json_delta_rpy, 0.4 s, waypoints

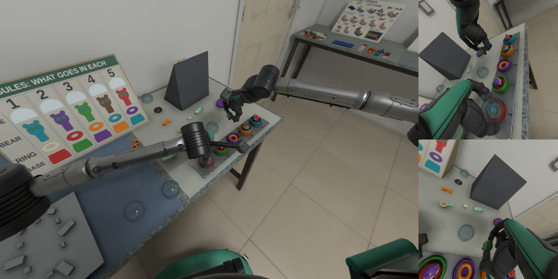R 563 -221 89, 0 0 -100, 98 17 0, 10, tips 17 29 106, 18 63 108, 7 44 65, -10 41 58, -21 41 53. L 441 -101 41, 0 1 -100, -94 34 0, 55, tips 15 -9 125, 24 -79 126, 6 -79 125, -10 -42 58, -22 -41 52. Base. Head -14 42. Camera 136 -20 489, 63 -18 -76, -24 -97 3

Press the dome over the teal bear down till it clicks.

{"right": {"position": {"x": 0.1, "y": 0.0, "z": 0.0}, "grip": 0.06, "thumb": {"thumb_x": -0.5, "thumb_y": 1.5, "thumb_z": -1.1}, "index": {"index_x": 0.7, "index_y": -4.3, "index_z": -1.9}, "middle": {"middle_x": 0.0, "middle_y": 0.0, "middle_z": -0.1}, "ring": {"ring_x": -0.2, "ring_y": -0.5, "ring_z": 0.5}, "little": {"little_x": 0.3, "little_y": 0.0, "little_z": -0.1}}, "left": {"position": {"x": 1.8, "y": -0.3, "z": 18.7}, "grip": 0.60, "thumb": {"thumb_x": 0.0, "thumb_y": -1.6, "thumb_z": 0.0}, "index": {"index_x": 0.0, "index_y": -3.5, "index_z": 0.0}, "middle": {"middle_x": 0.0, "middle_y": -3.5, "middle_z": 0.0}, "ring": {"ring_x": 0.1, "ring_y": 2.2, "ring_z": 4.7}, "little": {"little_x": 0.8, "little_y": 2.4, "little_z": 4.2}}, "base": {"forward": 0.0, "left": 0.1, "turn_left": 0.0}}
